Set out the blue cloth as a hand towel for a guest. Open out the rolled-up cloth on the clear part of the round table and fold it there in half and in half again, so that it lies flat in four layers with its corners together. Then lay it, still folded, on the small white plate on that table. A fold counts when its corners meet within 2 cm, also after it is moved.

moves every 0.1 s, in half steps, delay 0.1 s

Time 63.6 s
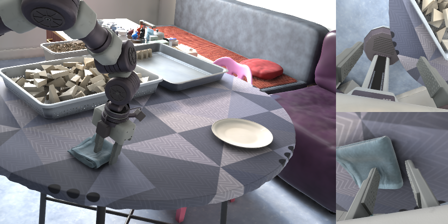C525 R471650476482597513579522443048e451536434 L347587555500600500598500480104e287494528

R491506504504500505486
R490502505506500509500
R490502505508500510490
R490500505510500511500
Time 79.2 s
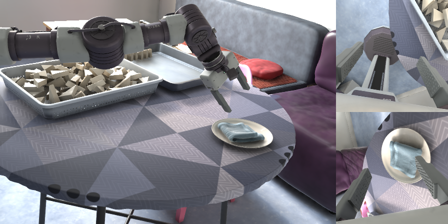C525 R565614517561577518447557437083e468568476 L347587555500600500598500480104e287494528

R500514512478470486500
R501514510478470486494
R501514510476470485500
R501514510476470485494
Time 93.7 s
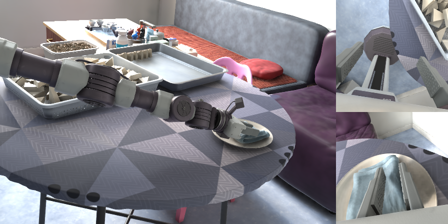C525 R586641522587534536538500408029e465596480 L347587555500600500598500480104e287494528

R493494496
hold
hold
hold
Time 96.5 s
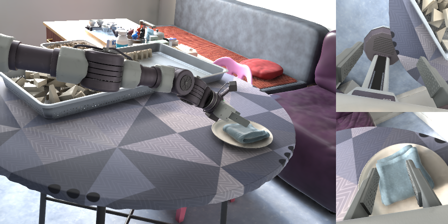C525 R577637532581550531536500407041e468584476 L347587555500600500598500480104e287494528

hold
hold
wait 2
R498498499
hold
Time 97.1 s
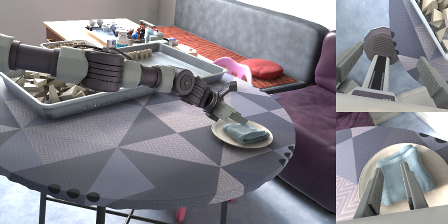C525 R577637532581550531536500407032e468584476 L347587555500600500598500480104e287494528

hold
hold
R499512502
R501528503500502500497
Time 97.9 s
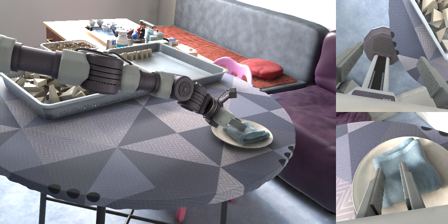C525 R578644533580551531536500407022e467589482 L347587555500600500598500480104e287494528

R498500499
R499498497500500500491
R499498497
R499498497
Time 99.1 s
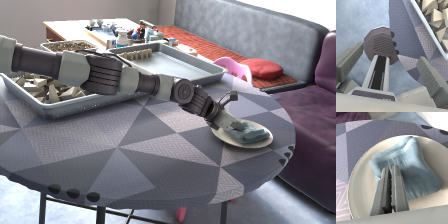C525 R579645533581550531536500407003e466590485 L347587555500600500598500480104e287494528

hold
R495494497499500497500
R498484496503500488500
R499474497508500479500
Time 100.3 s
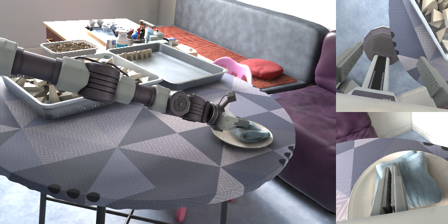C525 R584641535588532534536500407003e464597488 L347587555500600500598500480104e287494528

hold
hold
hold
R492494497
hold
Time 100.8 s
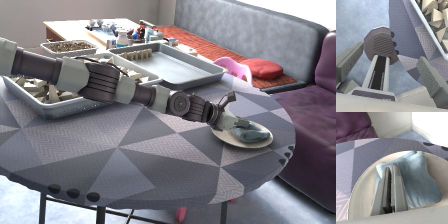C525 R583641535589532534536500407003e464597487 L347587555500600500598500480104e287494528

hold
hold
hold
R495500497499500502500
R494504494498500503513
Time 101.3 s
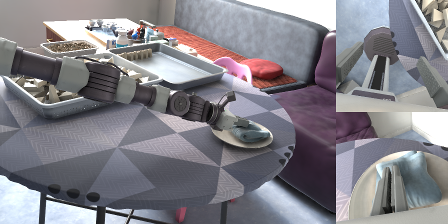C525 R583641535588532534536500407003e464596487 L347587555500600500598500480104e287494528

R494502491
R495498490500500500525
R494494487
R491494487
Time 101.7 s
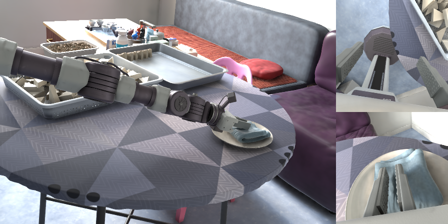C525 R583642533588533534536500407023e465596485 L347587555500600500598500480104e287494528

R492492490
hold
hold
hold
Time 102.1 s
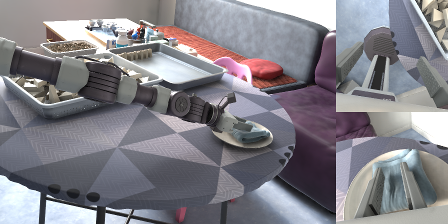C525 R583641532588533534536500407030e465595482 L347587555500600500598500480104e287494528

hold
hold
R498496496
hold
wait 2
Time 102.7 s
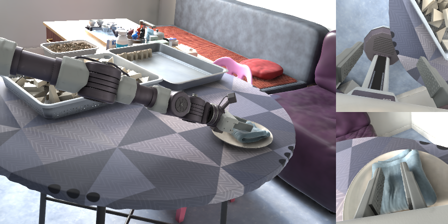C525 R583642532588533534536500407030e465595483 L347587555500600500598500480104e287494528

R492476497501500503504
R486456496497502508532
R473440490493504519500
R457434489490506531540
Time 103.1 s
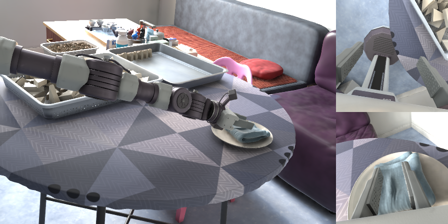C525 R582637532587537532535500406044e468587476 L347587555500600500598500480104e287494528

R451426488489510536540
R453432489488510535533
R468456494491504525500
R485482498
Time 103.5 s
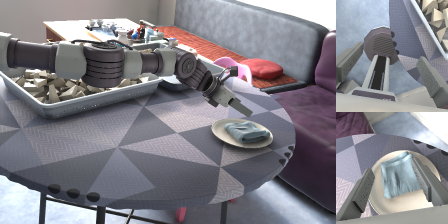C525 R573623530578558524529500404079e469577474 L346587555500600500598500480104e287494528

R494498498
hold
hold
R464480489500500500505
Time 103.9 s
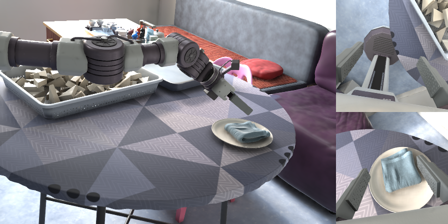C525 R573623530576561523529500404090e469576474 L347587555500600500598500480104e287494528

R430466480500500500509
R413456469
R412458471500500500505
R414460474
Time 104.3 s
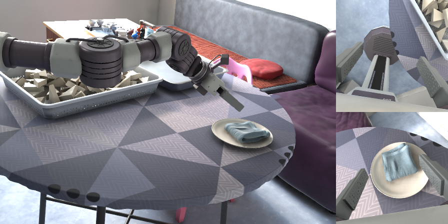C525 R560616526576560523529500404100e468573457 L347587555500600500598500480104e287494528

R421464476
R449474484
R478488491
hold
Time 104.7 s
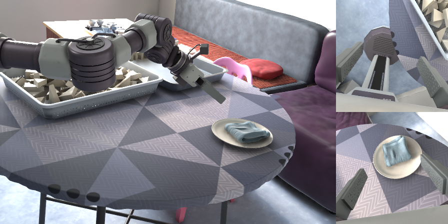C525 R547611522576560523529500404104e466571450 L347587555500600500598500480104e287494528

R498498499
hold
hold
hold
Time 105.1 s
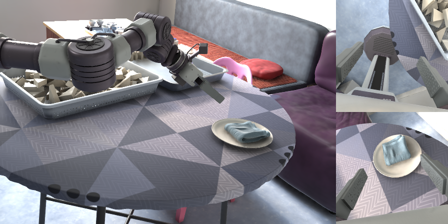C525 R547611522576561523529500404104e466571450 L347587555500600500598500480104e287494528

hold
hold
hold
hold
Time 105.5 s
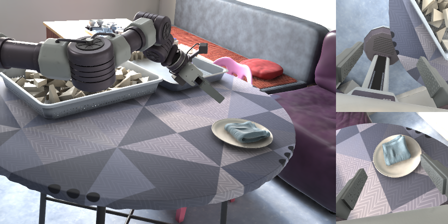C525 R547611522576561523529500404104e466571450 L347587555500600500598500480104e287494528

hold
hold
hold
hold
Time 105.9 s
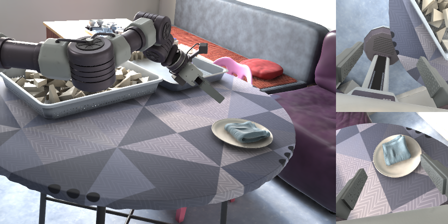C525 R547611522576561523529500404104e466571450 L347587555500600500598500480104e287494528

done
